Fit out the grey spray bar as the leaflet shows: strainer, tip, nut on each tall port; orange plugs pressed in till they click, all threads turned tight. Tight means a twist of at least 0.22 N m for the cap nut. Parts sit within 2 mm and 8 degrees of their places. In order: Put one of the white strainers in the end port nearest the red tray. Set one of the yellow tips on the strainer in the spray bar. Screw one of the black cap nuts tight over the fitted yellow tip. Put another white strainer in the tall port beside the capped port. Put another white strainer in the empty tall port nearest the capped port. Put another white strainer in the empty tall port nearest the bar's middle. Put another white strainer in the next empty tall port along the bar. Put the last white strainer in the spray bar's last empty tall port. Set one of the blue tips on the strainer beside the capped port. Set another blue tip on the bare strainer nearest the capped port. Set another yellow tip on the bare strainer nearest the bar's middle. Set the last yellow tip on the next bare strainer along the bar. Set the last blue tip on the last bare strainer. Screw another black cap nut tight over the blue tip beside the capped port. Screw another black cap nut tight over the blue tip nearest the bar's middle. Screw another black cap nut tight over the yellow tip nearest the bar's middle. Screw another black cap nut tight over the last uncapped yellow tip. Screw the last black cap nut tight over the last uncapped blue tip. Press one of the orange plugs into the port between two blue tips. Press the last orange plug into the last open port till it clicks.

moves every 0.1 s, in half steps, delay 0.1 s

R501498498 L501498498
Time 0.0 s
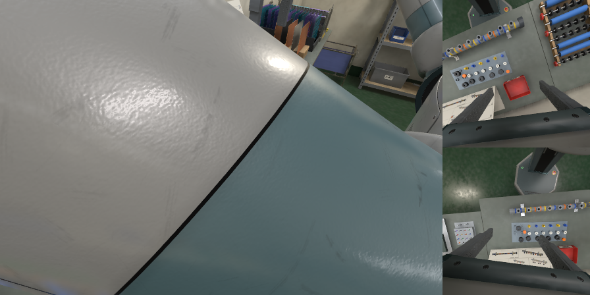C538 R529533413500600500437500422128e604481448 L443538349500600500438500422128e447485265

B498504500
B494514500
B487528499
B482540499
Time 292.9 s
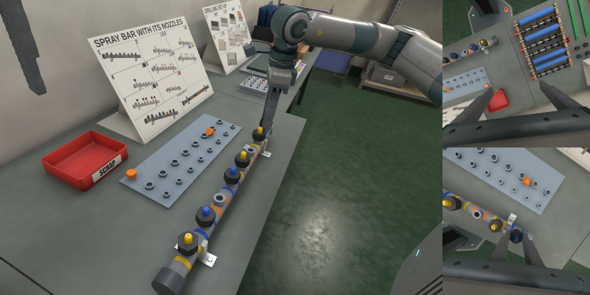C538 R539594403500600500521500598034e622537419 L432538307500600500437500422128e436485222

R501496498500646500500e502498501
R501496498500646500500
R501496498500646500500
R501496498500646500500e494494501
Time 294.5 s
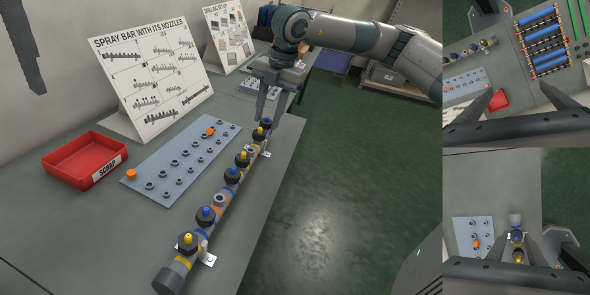C538 R539594403500600500578500438046e622536419 L432538306500600500437500422128e436485222

R501498498500374500500
R501498498500360500500
R502498497500356500500
R501498498502354501500
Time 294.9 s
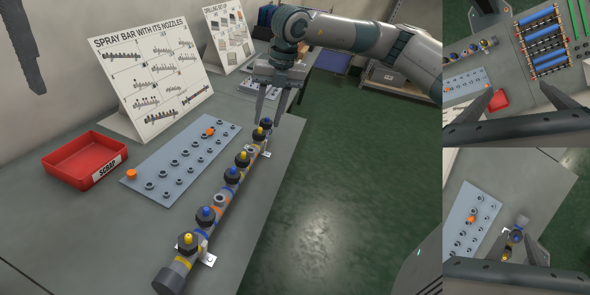C538 R539594403500600499600500502046e622536419 L432538306500600500437500422128e436485222

R501498498502354501500
R501498498502354501500e497500500
R501498498500354500500
R500498497500354500500
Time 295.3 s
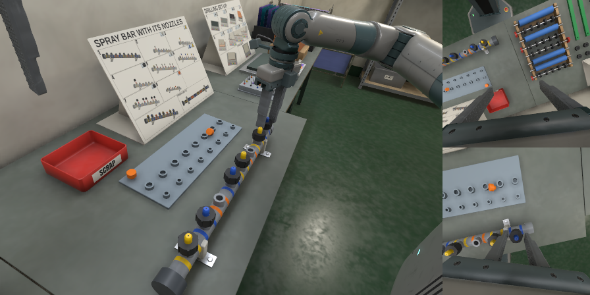C538 R539594403500600500566500575046e622537419 L432538306500600500437500422128e436485222

R500498497500354500500
R500498497500352500500
R501498498500352500500e494500501
R501498498500354500500
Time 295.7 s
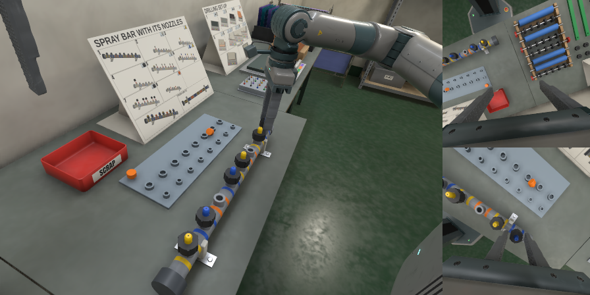C538 R539594403500600500488500599046e622537419 L432538306500600500437500422128e436485222

R501496498500354500500
R502498497500354500500
R501498498500354500500e494500501
R501498498500354500500
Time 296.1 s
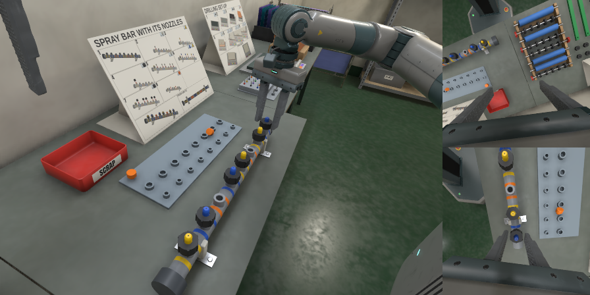C538 R539594403500600500419500558046e622537419 L432538306500600500437500422128e436485222

R501498498500354500500
R501498498500354500500
R500498497500352500500e494500501
R500498497500352500500
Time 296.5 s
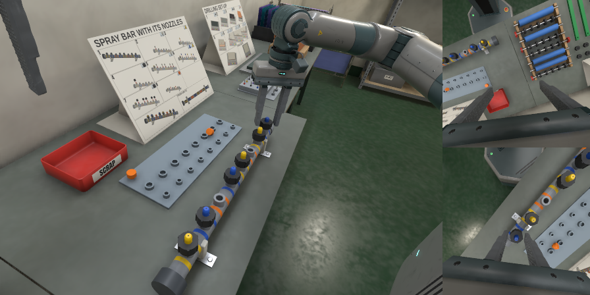C538 R539594403500600500405500469046e622538419 L432538306500600500437500422128e436485223

R500498497500354500500
R501498498500358500500
R501498498500376500500
R501498498500400500500
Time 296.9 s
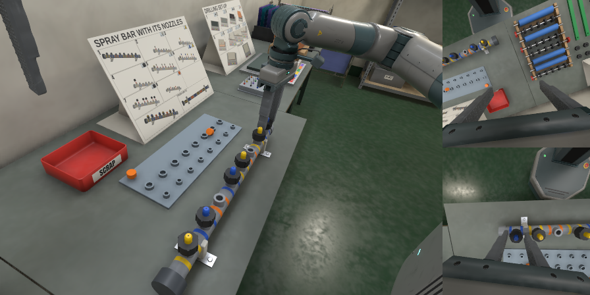C538 R539594403500600500449500414046e622538419 L432538306500600500437500422128e436484222

R501502498500434500500e494498501
R501504498500460500500
R501504498
R500500497502492501500
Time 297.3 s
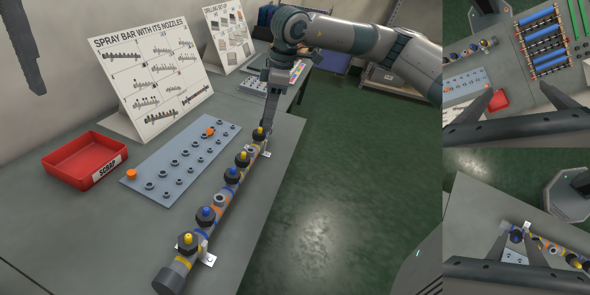C538 R539595403500600500485500401046e622538419 L432538306500600500437500422128e436485223

R501500498
R501500498500500500460
R501500498500500500460
R501498498500500500466
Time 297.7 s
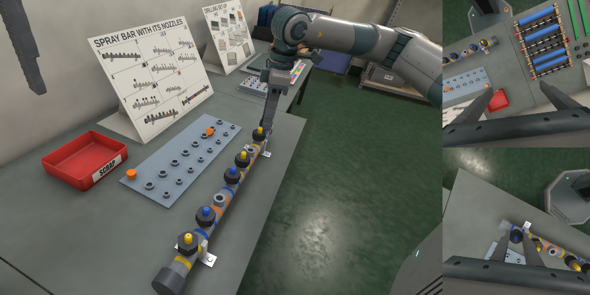C538 R539595403500600500487500401034e622538419 L432538306500600500437500422128e436485223

hold
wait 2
R501498498500546500500
R501498498500592500500
R501498498500628500500
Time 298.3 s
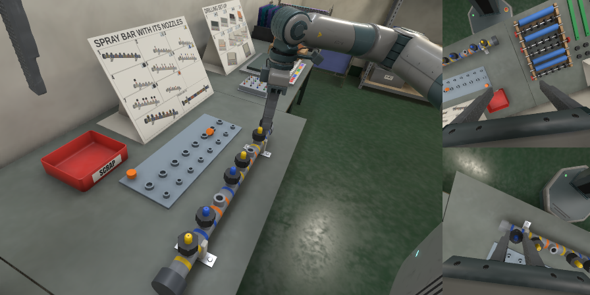C538 R539595403500600500476500403034e622538419 L432538306500600500437500422128e436485223

R501498498500640500500e497498500
R501498498500644500500
R501498498500646500500
R501498498500646500500
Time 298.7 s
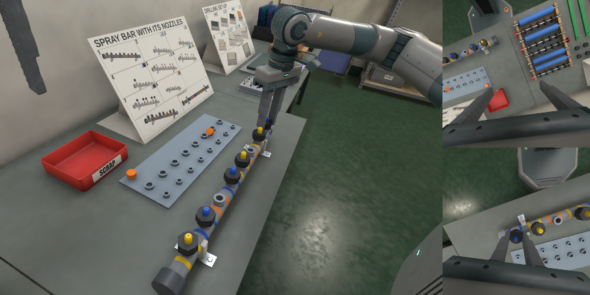C538 R539595403500600500414500449034e622538419 L432538306500600500437500422128e436485223

R501498498500646500500e497500500
R501498498500646500500
R501498498500646500500
R501498498500644500500e494494501
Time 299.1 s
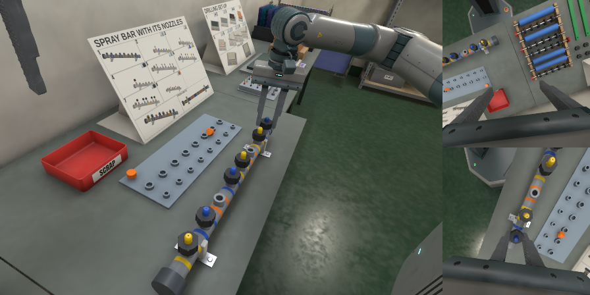C538 R539595403500600500404500529034e622538419 L432538307500600500437500422128e436484222

R501498498500644500500
R501496498500646500500
R501496498500646500500
R501496498500646500500
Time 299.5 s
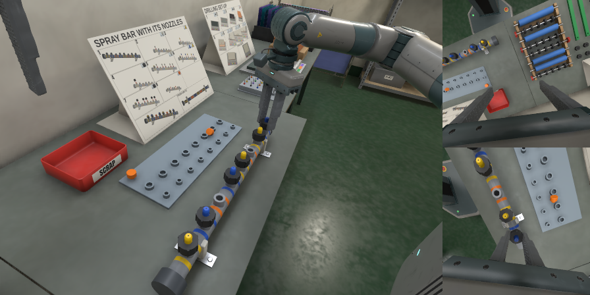C538 R539595403500600500457500590034e622537419 L432538306500600500437500422128e436485222

R501496498500646500500e494496501
R501496498500646500500
R501496498500646500500
R501496498500646500500
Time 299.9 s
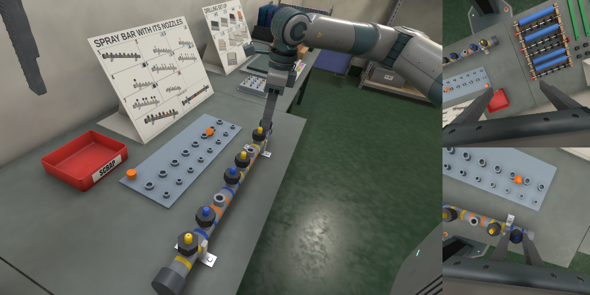C538 R539595403500600500537500593034e622537419 L432538306500600500437500422128e436485223

R501496498500646500500
R501496498500644500500e497498500
R501496498500644500500
R501496498500646500500
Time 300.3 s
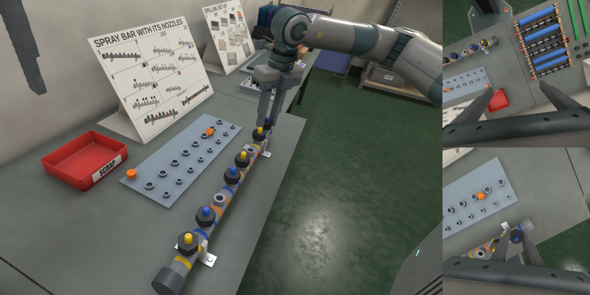C538 R539596403500600500594500535034e622538419 L432538307500600500437500422128e436485222

R501496498500642500500e494494501
R501496498500624500500
R501494498500598500500
R501494498500568500500
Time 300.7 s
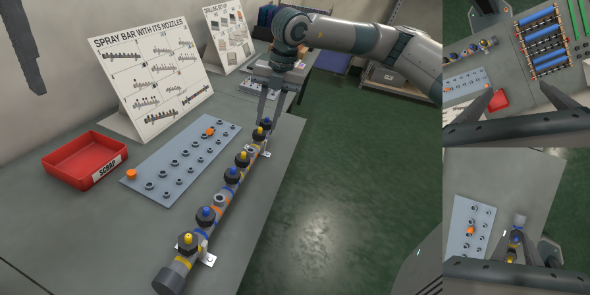C538 R539596403500600500592500461034e622537419 L432538306500600500437500422128e436485222

R501494498500540500512
R501494498500520500500
hold
hold
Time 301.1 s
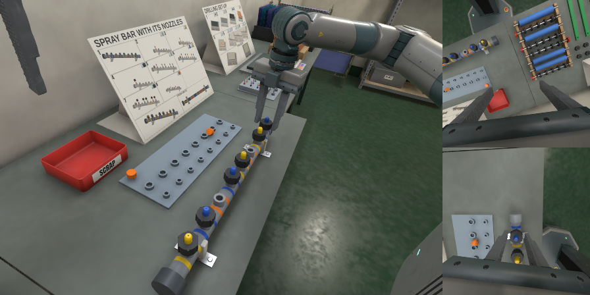C538 R539595403499600500580501440046e623537419 L432538306500600500437500422128e436485222

R500500497498492499500
R500500497500454500500
R500498497500410500500
R501498498500376500500
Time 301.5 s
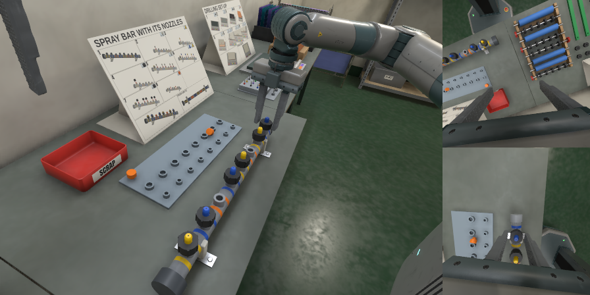C538 R539595403500600500587500450046e622537419 L432538307500600500437500422128e436485223

R501498498500360500500e494498501
R501498498500354500500
R501498498502354501500
R501498498502354501500
